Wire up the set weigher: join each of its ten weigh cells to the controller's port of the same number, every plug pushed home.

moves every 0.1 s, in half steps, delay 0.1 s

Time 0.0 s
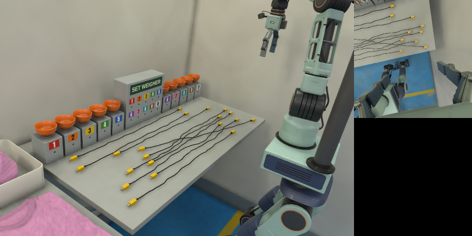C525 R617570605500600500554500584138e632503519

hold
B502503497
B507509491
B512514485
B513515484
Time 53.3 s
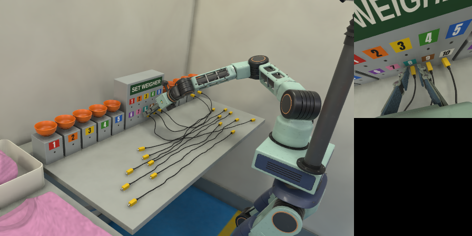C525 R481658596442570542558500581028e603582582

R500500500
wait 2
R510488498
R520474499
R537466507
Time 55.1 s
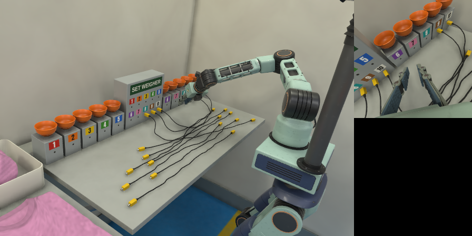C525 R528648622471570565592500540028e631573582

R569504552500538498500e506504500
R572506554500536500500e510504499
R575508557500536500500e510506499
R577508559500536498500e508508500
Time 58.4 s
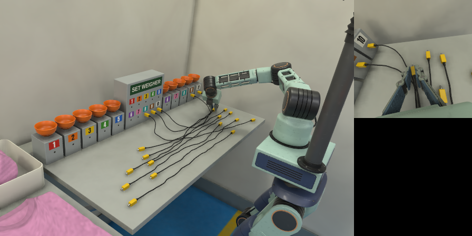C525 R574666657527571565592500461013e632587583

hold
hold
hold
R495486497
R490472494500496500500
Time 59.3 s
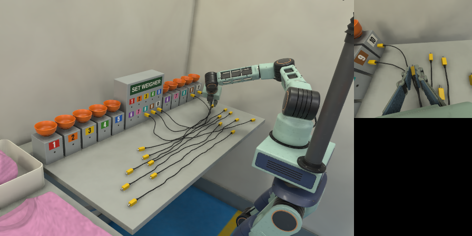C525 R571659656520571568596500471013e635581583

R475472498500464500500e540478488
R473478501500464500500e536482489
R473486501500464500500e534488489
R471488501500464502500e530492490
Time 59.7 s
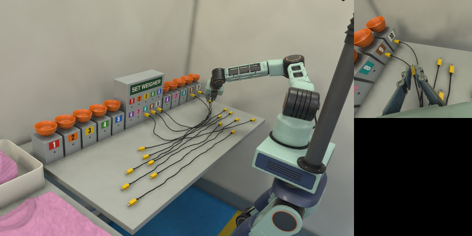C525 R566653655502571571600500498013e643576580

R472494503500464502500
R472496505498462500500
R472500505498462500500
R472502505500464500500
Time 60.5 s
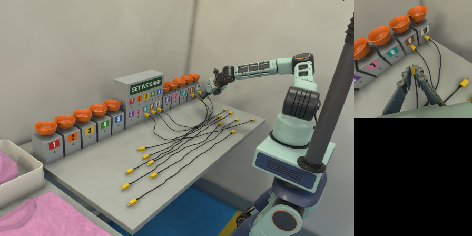C525 R553652657465571561586500550013e651573577

R470512512498464500500e483500506
R467510515500464500500
R462510520502464500500
R461512525502468500500
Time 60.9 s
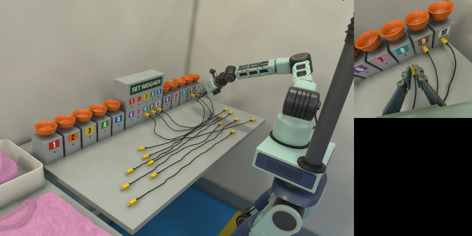C525 R546654660449571549570500572013e648573578

R462510522500480500500
R471508516
R484502508
R495500503
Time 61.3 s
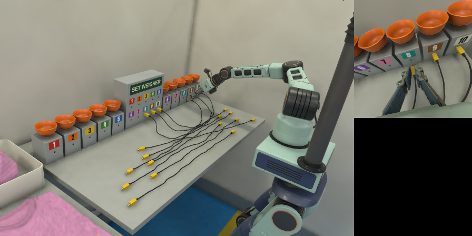C525 R539657664442571540558501582013e643583581

hold
hold
R491500504
R484502510500500498500
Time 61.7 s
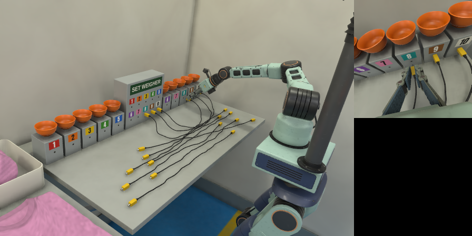C525 R538657665443571541558500582013e642583581

R479502514
R479502514
R475500515
R469500516
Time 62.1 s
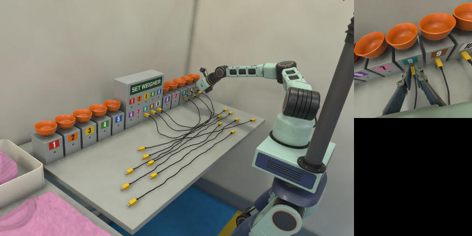C525 R533657667444572540558500582013e635585583

R470500514
hold
R489500505
R500500500
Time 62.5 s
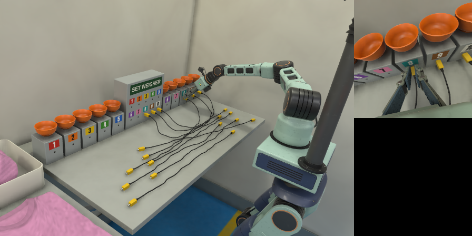C525 R532657668445574539558500581013e633585583

R502500500
R500498500500498502500
hold
hold
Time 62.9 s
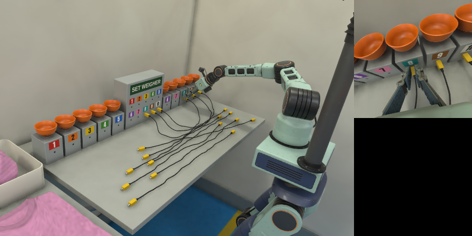C525 R533657668443572540557500582013e635584583

R498498500500500500515
hold
R500500500
Re506508499
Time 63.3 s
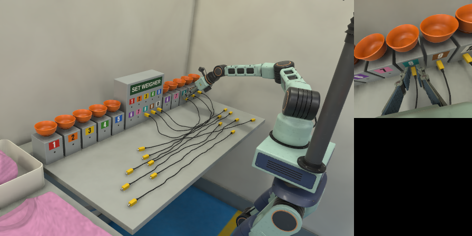C525 R532656668443572539557500582026e634585583

hold
hold
R500498500
hold
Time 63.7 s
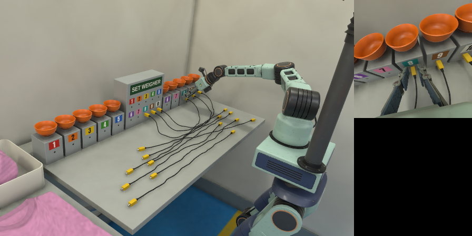C525 R533657668443572540557500582028e635586583

hold
R509486496
R520472491500502500500
R538462486502510501500
R552464485500518500500
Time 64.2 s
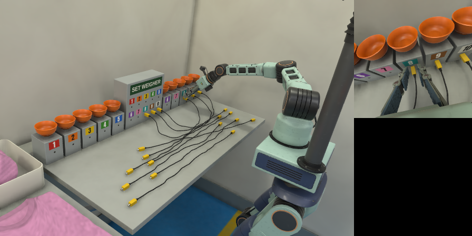C525 R535654667444572540558500581028e637583582

R558474485500526500500e532424479
R561484487500534500500e519420477
R555494488498536500500
R552496493498538500500
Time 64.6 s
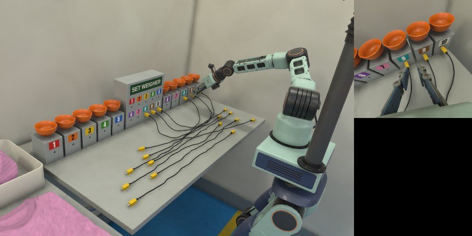C525 R548648664454571553575499567028e644563577

R550500493498538500500
R548500494500538500500
R547500496500538500500
R545502499500538500500
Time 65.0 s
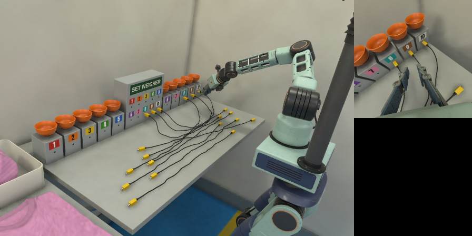C525 R558648662468571562589500546028e646559575

R543504497500538500500e499504502
R542504495500538500500e495508505
R543506497500538500500
R543508499500538498500
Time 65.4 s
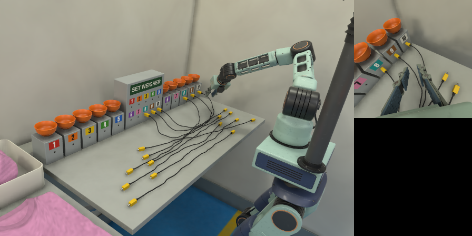C525 R568648662486571569598500520028e646560575

R547510498500538498500
R549510498500536500500
R553512497500538500500
R555516498500538500500
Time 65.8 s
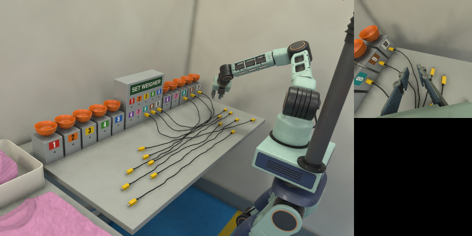C525 R578650661506571570600500492028e643561577

R555524498500532498500e494522508
R555532498500528498500
R539538498500516500500
R518536499
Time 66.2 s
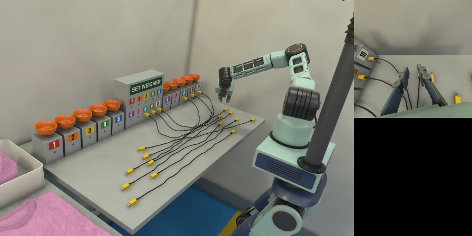C525 R590655661523571566594500467028e642564578

R508522500
hold
hold
hold
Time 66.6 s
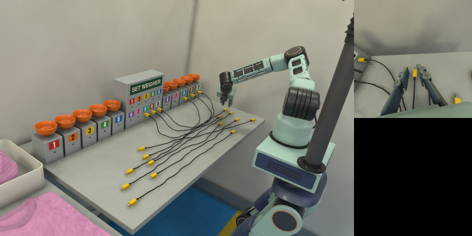C525 R592660661524571566594500465028e642567579

R500516500500506500500
R500530498500510500500
R498532499500508500500
R500522500
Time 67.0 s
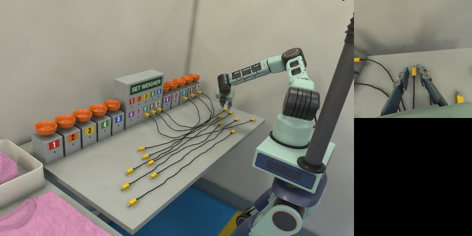C525 R592664661527571565592500461028e640569580

R500516500
R500512500e501516504
hold
R502502500
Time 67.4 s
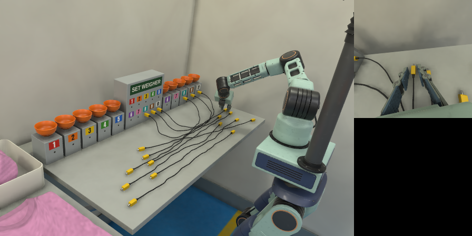C525 R592667661528571565592500460028e639572581

R500500500500500500500
R500500500500500500472
hold
hold
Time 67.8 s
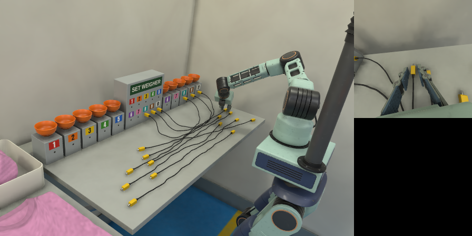C525 R592667661528571565592500460026e639573581

hold
hold
hold
hold
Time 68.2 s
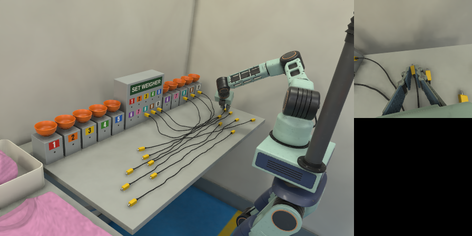C525 R592667661528571565592500460013e640573581

hold
R495486497
R488470493
R476454486500496500500
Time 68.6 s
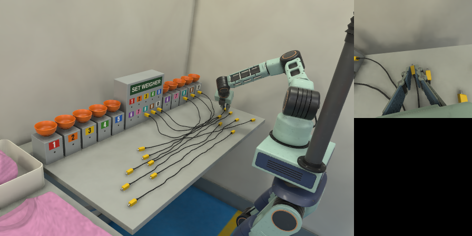C525 R592665660528571565592500460013e640572581

R464448480500490500500
R449446472500478498500e503460489
R438450466500468500500e509464487
R433464464500464500500e511468487
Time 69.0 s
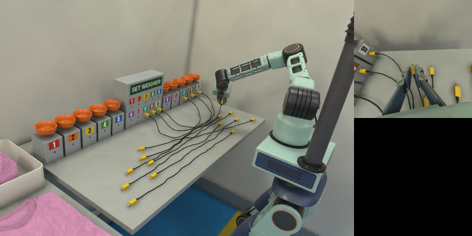C525 R583654655520571568596500472013e639564579

R435478465500462500500e510476489
R438488466500462500500e512482491
R440494468498462500500e513488493
R443498469498462500500
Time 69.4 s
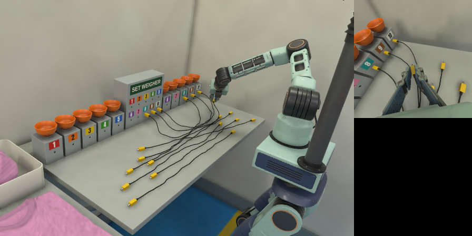C525 R569650647501571571600499499013e641559576

R445498471500462502500
R445502471500462502500
R445504471500462500500
R443506471500462500500
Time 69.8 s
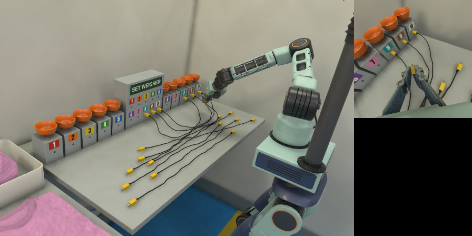C525 R557650641481571568596500528013e644557575

R445506473498464500500
R443506471498462500500
R439506472500460500500
R438508475500462502500
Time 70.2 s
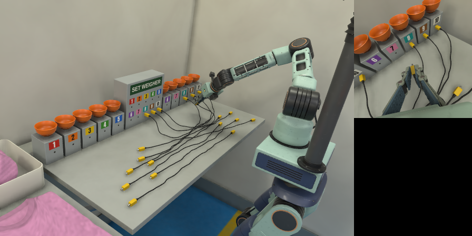C525 R544651635463571560585499553013e643557575

R431510474499462502500
R424512476498462500500
R418512480500464500500
R420516487500474500500
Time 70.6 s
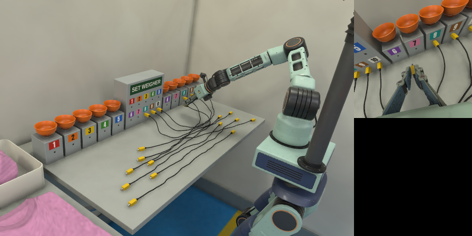C525 R529654630447571546566500575013e638557577

R429516498500484500500
R448516507
R466514511
R484508508
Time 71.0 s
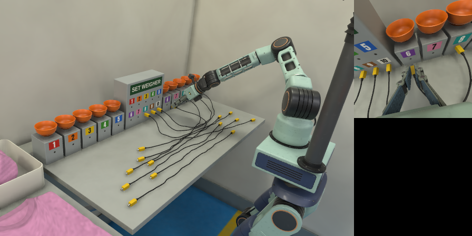C525 R515657630443571540558500582013e625559579

hold
hold
hold
R491500506
R482500511
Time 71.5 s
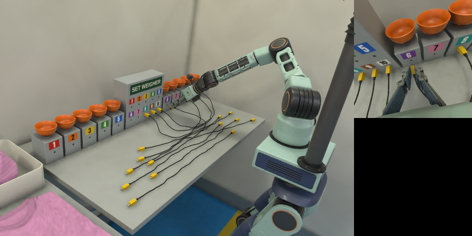C525 R513658630443571541558500581013e623560579

R479500514
R477500516
R475500517
R470500518502500501500
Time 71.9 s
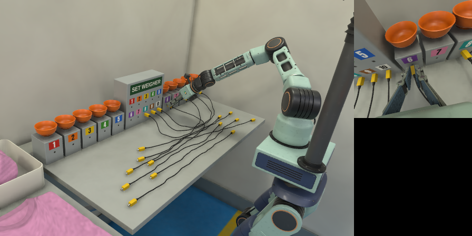C525 R509658633443571540558500581013e618560579

R471500518
hold
R487498507
R499498502501500504500
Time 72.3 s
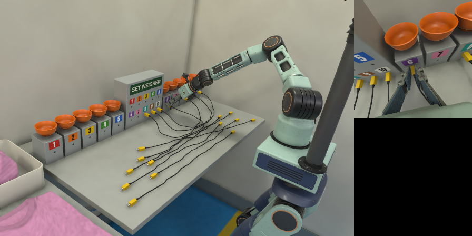C525 R508658634444572540558500581013e614559579

R500498500
hold
hold
R498498500500500500515
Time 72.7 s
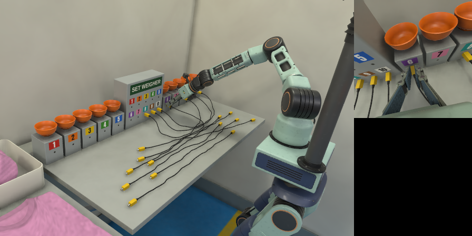C525 R508658634443572541558500581013e616560579

hold
hold
hold
hold
